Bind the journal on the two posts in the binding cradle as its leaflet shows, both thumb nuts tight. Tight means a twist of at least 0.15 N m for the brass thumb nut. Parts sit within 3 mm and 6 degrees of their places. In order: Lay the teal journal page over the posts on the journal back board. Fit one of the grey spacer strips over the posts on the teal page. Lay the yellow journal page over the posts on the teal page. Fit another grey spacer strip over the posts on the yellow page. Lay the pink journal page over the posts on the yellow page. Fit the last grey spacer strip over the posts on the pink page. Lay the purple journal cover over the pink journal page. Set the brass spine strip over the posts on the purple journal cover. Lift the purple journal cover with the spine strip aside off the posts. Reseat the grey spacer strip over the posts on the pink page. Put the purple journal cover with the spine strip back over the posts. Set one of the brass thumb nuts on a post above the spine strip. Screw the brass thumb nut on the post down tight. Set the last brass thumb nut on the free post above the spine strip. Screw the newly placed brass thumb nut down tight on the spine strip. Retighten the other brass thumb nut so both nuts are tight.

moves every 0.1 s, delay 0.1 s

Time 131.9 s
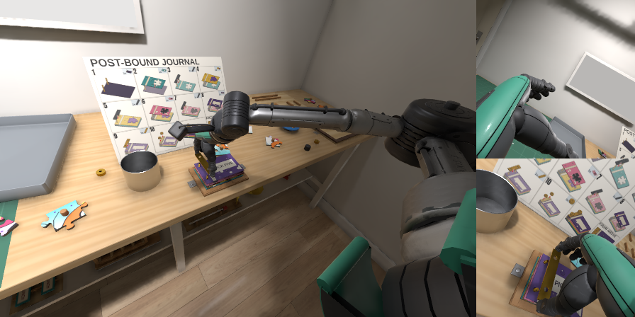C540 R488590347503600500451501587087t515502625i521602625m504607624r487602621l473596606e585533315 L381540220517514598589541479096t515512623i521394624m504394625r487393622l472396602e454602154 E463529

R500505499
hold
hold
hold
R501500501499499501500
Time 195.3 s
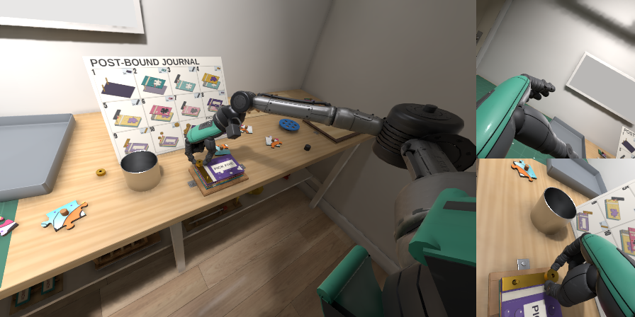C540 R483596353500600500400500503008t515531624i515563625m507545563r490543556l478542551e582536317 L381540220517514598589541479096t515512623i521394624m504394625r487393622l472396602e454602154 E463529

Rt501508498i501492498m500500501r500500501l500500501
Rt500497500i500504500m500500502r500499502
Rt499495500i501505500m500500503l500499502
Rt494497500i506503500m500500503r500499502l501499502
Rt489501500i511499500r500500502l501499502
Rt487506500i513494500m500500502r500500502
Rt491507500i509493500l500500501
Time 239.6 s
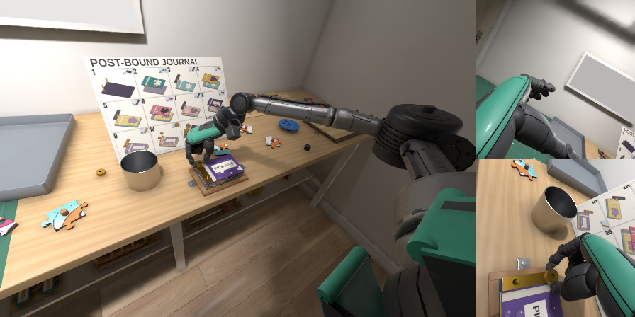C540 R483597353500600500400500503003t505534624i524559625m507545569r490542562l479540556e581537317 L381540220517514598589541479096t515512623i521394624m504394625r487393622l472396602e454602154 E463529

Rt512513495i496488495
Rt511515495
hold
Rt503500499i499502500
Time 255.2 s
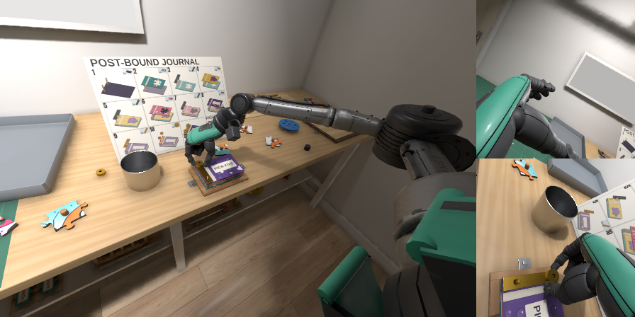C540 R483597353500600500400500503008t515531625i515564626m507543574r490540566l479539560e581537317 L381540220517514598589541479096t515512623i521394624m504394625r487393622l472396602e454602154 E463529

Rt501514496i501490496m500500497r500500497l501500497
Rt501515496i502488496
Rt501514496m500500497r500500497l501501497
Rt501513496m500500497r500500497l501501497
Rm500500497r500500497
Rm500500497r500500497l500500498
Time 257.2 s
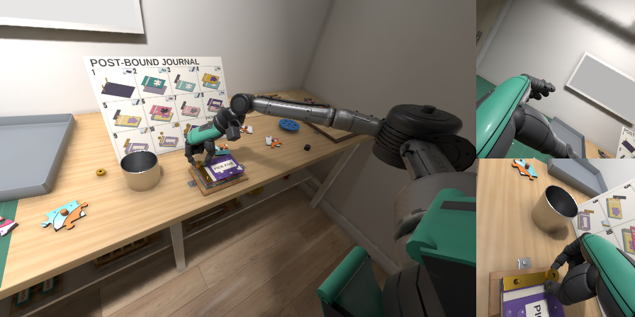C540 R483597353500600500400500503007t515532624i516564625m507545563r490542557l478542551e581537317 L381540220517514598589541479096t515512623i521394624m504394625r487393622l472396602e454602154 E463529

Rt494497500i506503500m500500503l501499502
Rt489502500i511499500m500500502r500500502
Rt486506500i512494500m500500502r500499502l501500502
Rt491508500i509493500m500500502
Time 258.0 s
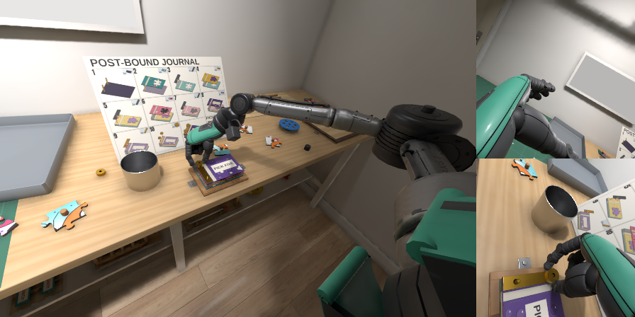C540 R483597353500600500400500503000t503537625i528557625m507544568r490541561l479541555e581537317 L381540220517514598589541479096t515512623i521394624m504394625r487393622l472396602e454602154 E463529

hold
Rt512509498i495491496
Rt512510497i495491496
Rt513511496i495490495
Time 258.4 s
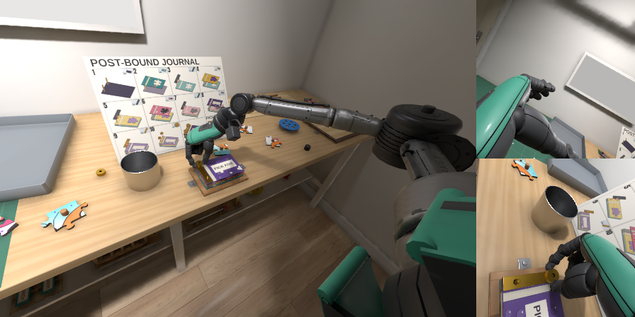C540 R483597353500600500400500503002t505535625i525559625m507544569r490541562l479541556e581537317 L381540220517514598589541479096t515512623i521394624m504394625r487393622l472396602e454602154 E463529

Rt513512495i495490495m500500501r500500501
Ri495489495
Rt511515495i496488496
hold
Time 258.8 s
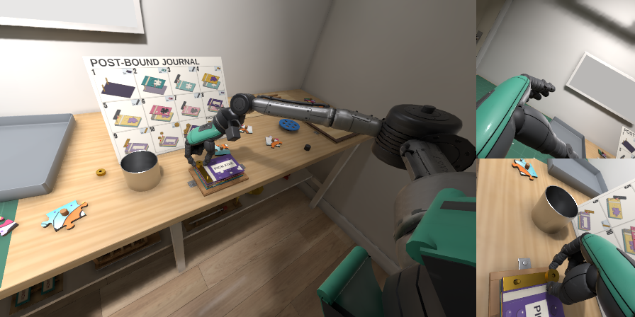C540 R483597353500600500400500503006t512532625i518562625m507544570r490541563l479541556e581537317 L381540220517514598589541479096t515512623i521394624m504394625r487393622l472396602e454602154 E463529

Rt504500499i498501500
Rt503497499i499504500
Rt501496500i499505500
Rt497497500i503503500
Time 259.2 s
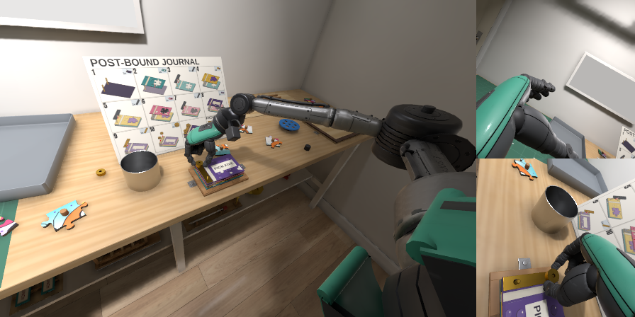C540 R483597353500600500400500503010t516529624i515565625m507544570r490541563l479541556e581537317 L381540220517514598589541479096t515512623i521394624m504394625r487393622l472396602e454602154 E463529

Rt490500500i509500500
Rt486504500i513496500
Rt486507500i512493500
Rt494509500i506492499
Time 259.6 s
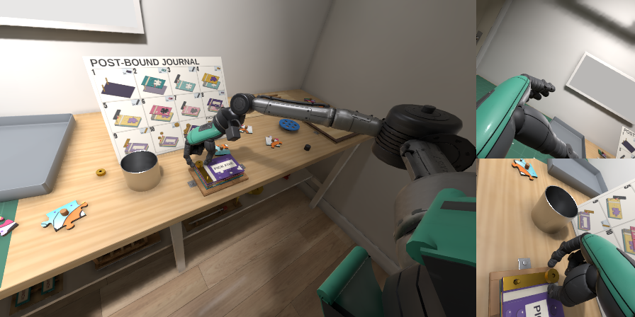C540 R483597353500600500400500503010t505530624i526565625m507544570r490541563l479541556e581537317 L381540220517514598589541479096t515512623i521394624m504394625r487393622l472396602e454602154 E463529

Rt503511499i498490498
Rt511514498i494487496
Rt513509499i494490497
hold
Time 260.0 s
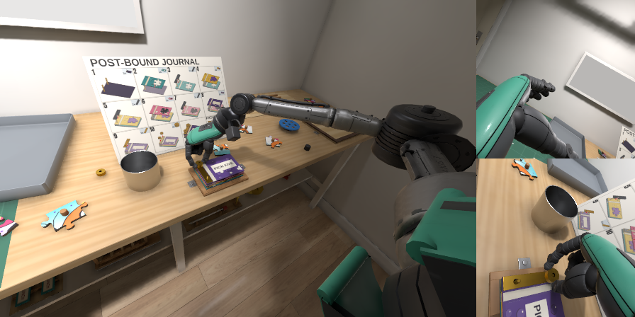C540 R483597353500600500400500503000t503537624i528558625m507544570r490541563l479541556e581537317 L381540220517514598589541479096t515512623i521394624m504394625r487393622l472396602e454602154 E463529

Ri495491497
Rt512509497i495491496
Rt513510497i494490496
Rt513511496i494490495
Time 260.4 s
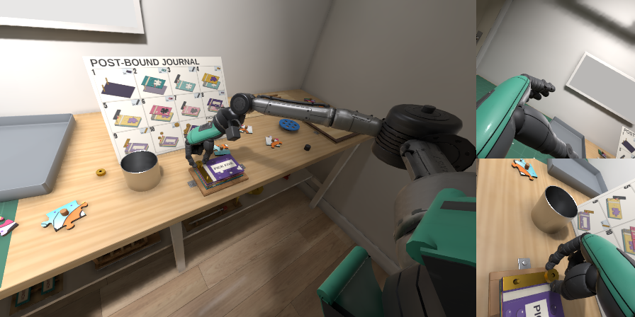C540 R483597353500600500400500503002t505535625i525559625m507544570r490541563l479541556e581537317 L381540220517514598589541479096t515512623i521394624m504394625r487393622l472396602e454602154 E463529

Rt513512496i495489496
Rt512514495i496488495
Ri497487496
Rt505500500i496501500
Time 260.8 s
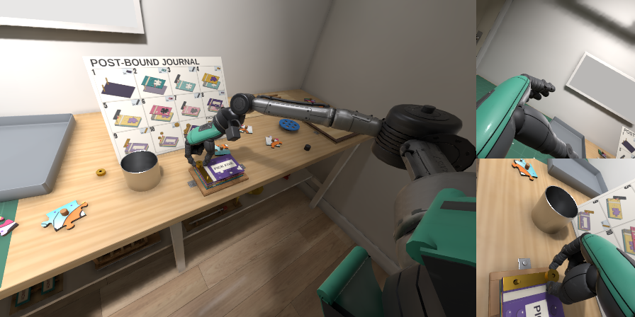C540 R483597353500600500400500503006t512532625i518562625m507544570r490541563l479541556e581537317 L381540220517514598589541479096t515512623i521394624m504394625r487393622l472396602e454602154 E463529

Rt504498500i498503500
Rt503496500i499505500
Rt499497499i501504499
Rt493499500i507502500
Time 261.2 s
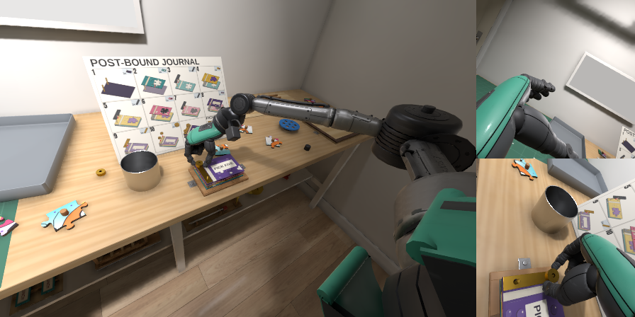C540 R483597353500600500400500503011t517529625i515566625m507544570r490541563l479541556e581537317 L381540220517514598589541479096t515512623i521394624m504394625r487393622l472396602e454602154 E463529

Rt487503500i512497500
Rt485506500i513494500
Rt490508500i508492500
Rt500510499i501491499
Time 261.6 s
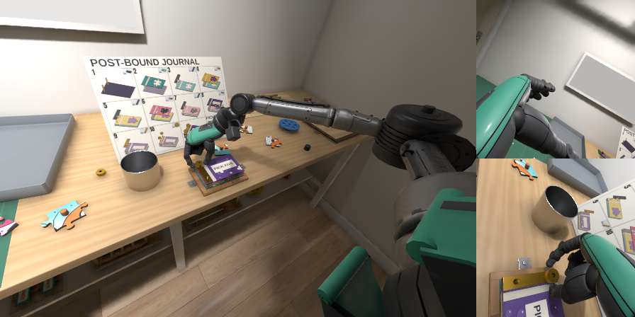C540 R483597353500600500400500503007t502531625i528564625m507544570r490541563l479541556e581537317 L381540220517514598589541479096t515512623i521394624m504394625r487393622l472396602e454602154 E463529

Rt508513498i495488497
Rt511513498i493487496
Rt512508499i495491497
Ri495491497
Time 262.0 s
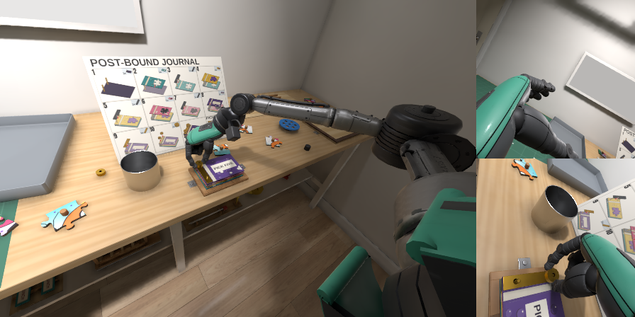C540 R483597353500600500400500503000t503537625i527558625m507544570r490541563l479541556e581537317 L381540220517514598589541479096t515512623i521394624m504394625r487393622l472396602e454602154 E463529

Rt512509498i495491496
Rt513510497i495491496
Rt513511496i494490495
Rt514512496
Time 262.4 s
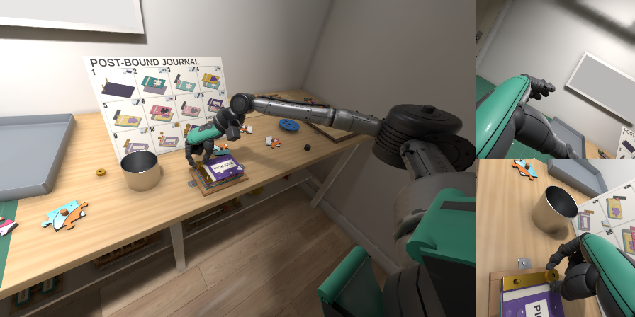C540 R483597353500600500400500503002t506535625i524560625m507544570r490541563l479541556e581537317 L381540220517514598589541479096t515512623i521394624m504394625r487393622l472396602e454602154 E463529

Rt513513495i495488495
Rt512514495i497488496
hold
Rt505499500i498502500
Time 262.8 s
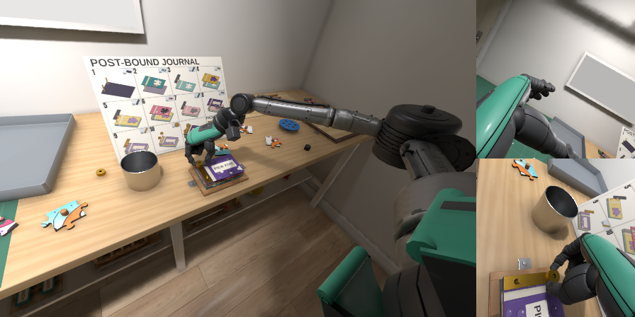C540 R483597353500600500400500503006t513532624i516562625m507544570r490541563l479541556e581537317 L381540220517514598589541479096t515512623i521394624m504394625r487393622l472396602e454602154 E463529

Rt504496500i499505500
Rt502496500i499505500
Rt496498500i504503500
Rt489501500i510499500
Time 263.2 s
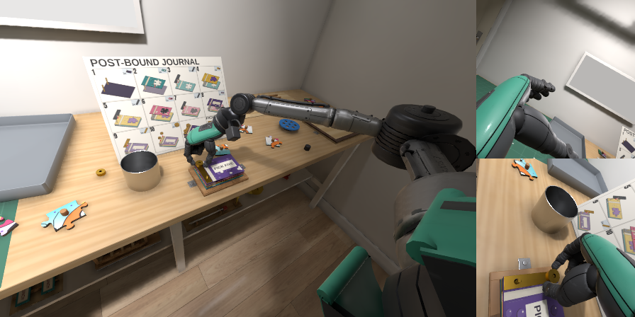C540 R483597353500600500400500503012t516528625i515567625m507544570r490541563l479541556e581537317 L381540220517514598589541479096t515512623i521394624m504394625r487393622l472396602e454602154 E463529

Rt485505500i513495500
Rt487507500i511493500
Rt496509499i504492499
Rt506512499i497489498
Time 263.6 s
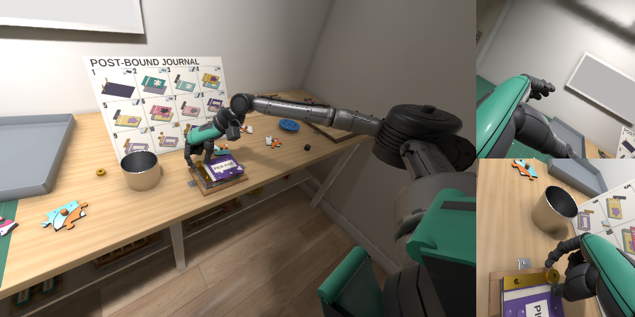C540 R483597353500600500400500503005t500533625i529562625m507544570r490541563l479541556e581537317 L381540220517514598589541479096t515512623i521394624m504394625r487393622l472396602e454602154 E463529

Rt511514498i493487496
R500500500t513509499i495491497
Ri495491497
Rt512508498i495491497
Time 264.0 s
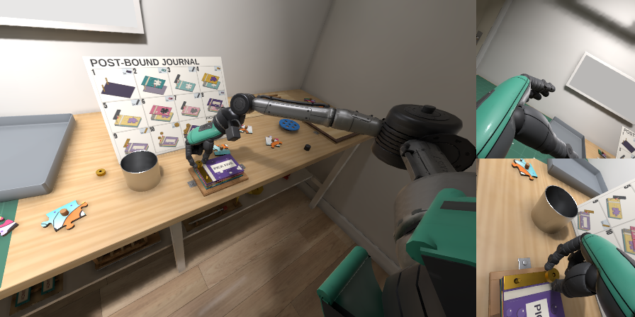C540 R483597353500600500400500503000t504537625i527558625m507544570r490541563l479541556e581537317 L381540220517514598589541479096t515512623i521394624m504394625r487393622l472396602e454602154 E463529

Rt512509497i494491496
Rt513510496
Rt513511496i495490495
Rt514513496i496489496
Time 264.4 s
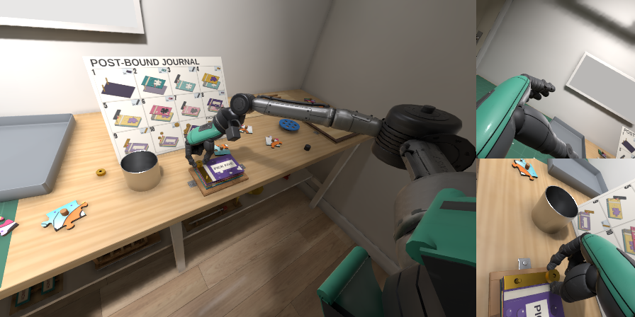C540 R483597353500600500400500503003t506534624i522560625m507544570r490541563l479541556e581537317 L381540220517514598589541479096t515512623i521394624m504394625r487393622l472396602e454602154 E463529

Ri496489496
Rt513514496
Rt508513496
Rt507507498i499494498
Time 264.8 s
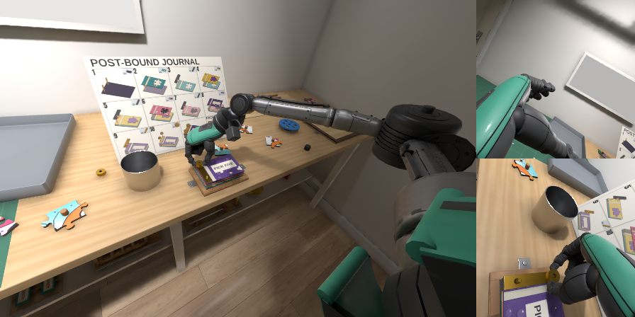C540 R483597353500600500400500503006t511532625i517562625m507544570r490541563l479541556e581537317 L381540220517514598589541479096t515512623i521394624m504394625r487393622l472396602e454602154 E463529

Rt506498499i498503499
Rt506496500i498506500
hold
Rt501498500
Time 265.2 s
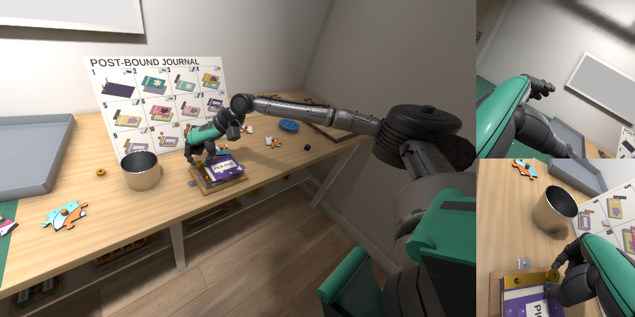C540 R483597353500600500400500503011t516529624i515566625m507544570r490541563l479541556e581537317 L381540220517514598589541479096t515512623i521394624m504394625r487393622l472396602e454602154 E463529

Rt499499500i500501500
Ri501500500
Rt500499500i500499500
Rt500499500m500500502r500500502l500499501
Rt499499500l500498503
Rt499497500i500502500r500500502
Rt499495500i500504500m499500502r500500502l500500502
Rt500496500
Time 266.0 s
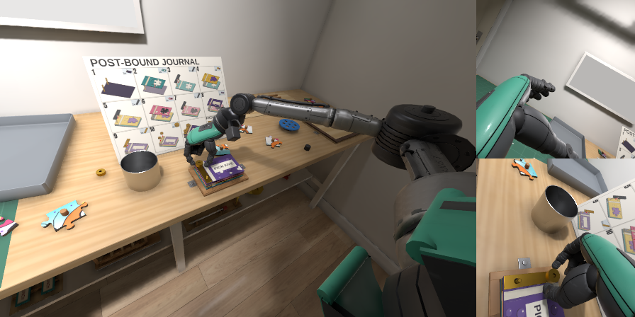C540 R483597353500600500400500503016t515526624i515568625m507544571r490540565l478539559e581537317 L381540220517514598589541479096t515512623i521394624m504394625r487393622l472396602e454602154 E463529

Rm500500502
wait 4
R500499500
R500491500
R500480500
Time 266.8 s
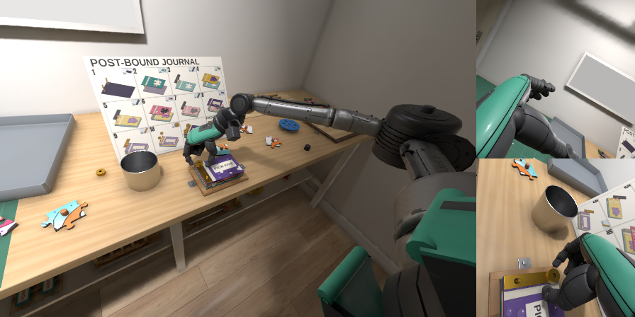C540 R483597353500600500400500503020t515523624i515572625m507544574r490540566l478539559e581537317 L381540220517514598589541479096t515512623i521394624m504394625r487393622l472396602e454602154 E463529

R492469502502500502500
R482464503504500504500
R467471507508500507500
R455486509511500510500e478495510
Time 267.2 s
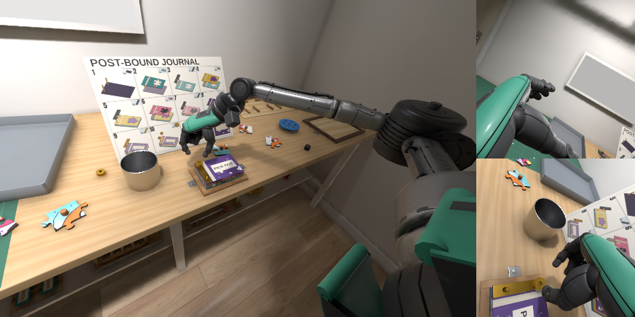C540 R480586354497600503400497503020t515523624i515572625m507544574r490540566l478539559e581535317 L381540220517514598589541479096t515512623i521394624m504394625r487393622l472396602e454602154 E463529

R448496510512500511500e473497511
R447499510512501512500e470499511
R446500506510501509500
R446501500506500506500
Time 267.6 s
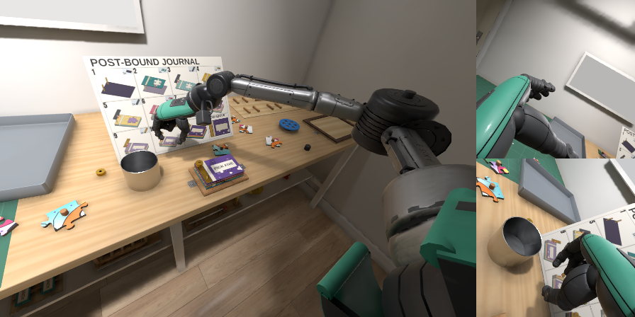C540 R459581359483597518402482502020t515523624i515572625m507544574r490540566l478539559e570533322 L381540220517514598589541479096t515512623i521394624m504394625r487393622l472396602e454602154 E463529

R445500492501500501500
R446501485496501497500e446495505
R448501479492501492500e442493500
R451503476489500489500e437496495
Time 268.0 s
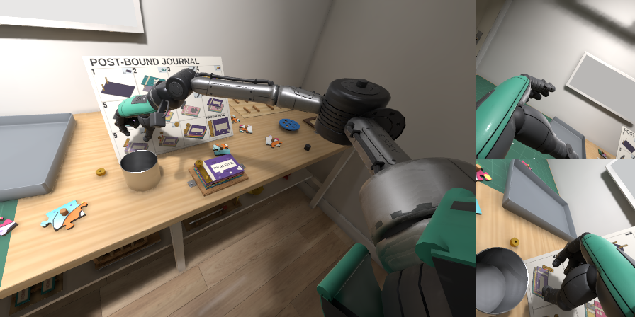C540 R437581356481596520402480502020t515523624i515572625m507544574r490540566l478539559e550532325 L381540220517514598589541479096t515512623i521394624m504394625r487393622l472396602e454602154 E463529

R456513475488500488500e438504491
R463524477489501490500e445510488
R475531484493501493500
R488529492497500497500
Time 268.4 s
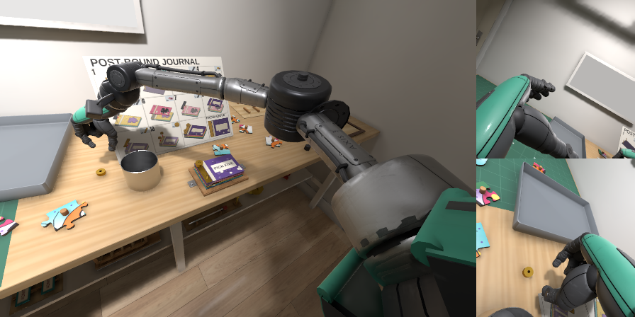C540 R419587346497600503400497505020t515523624i515572625m507544574r490540566l478539559e525534322 L381540220517514598589541479096t515512623i521394624m504394625r487393622l472396602e454602154 E463529

R497524497
R500515499
R500508500
R500503500500500500500
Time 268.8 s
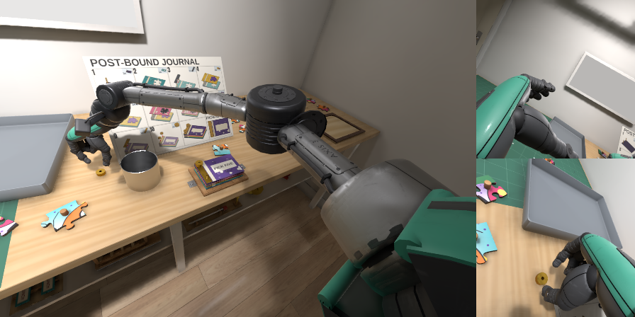C540 R415597344500600500400500505020t515523624i515572625m507544574r490540566l478539559e520539320 L381540220517514598589541479096t515512623i521394624m504394625r487393622l472396602e454602154 E463529

R500500500
hold
hold
R500501500
R500504500500501500500
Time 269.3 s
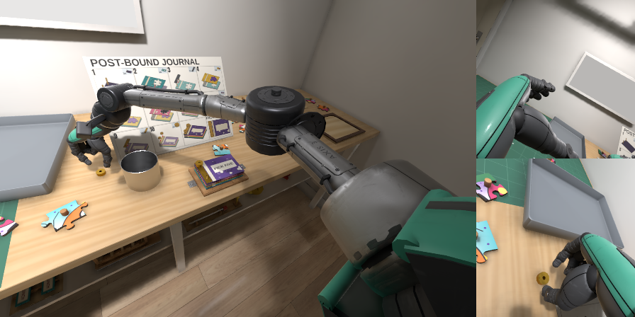C540 R415598344500600500400500505020t515523624i515572625m507544574r490540566l478539559e520539320 L381540220517514598589541479096t515512623i521394624m504394625r487393622l472396602e454602154 E463529

R499506500
R499506500500501500500
R500505500500501500500
R500505500500501500500
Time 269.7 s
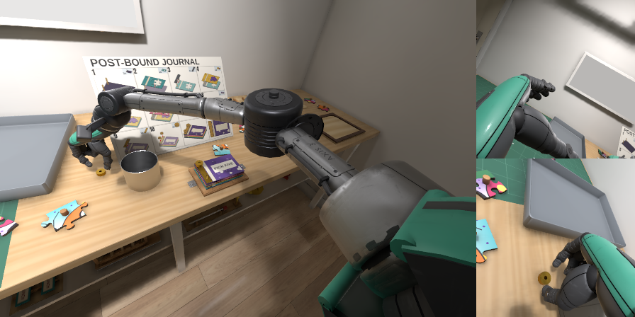C540 R415601344500600500400500506020t515523624i515572625m507544574r490540566l478539559e519540320 L381540220517514598589541479096t515512623i521394624m504394625r487393622l472396602e454602154 E463529

R500506500500501500500
R500506500
R500506500
R500505500
